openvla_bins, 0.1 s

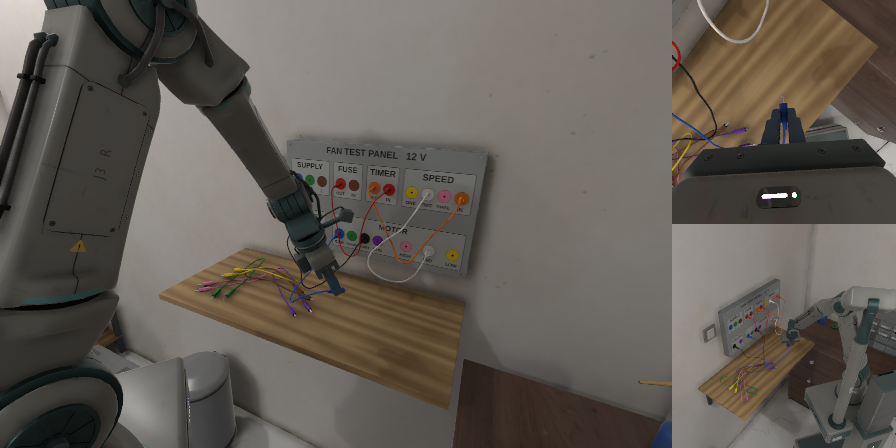R -2 138 679, 38 81 44, 32 33 -89, 10. Base. Camera 487, 2 -94 -34

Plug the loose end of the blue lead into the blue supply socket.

111 112 132 129 114 124 0 128 128 128
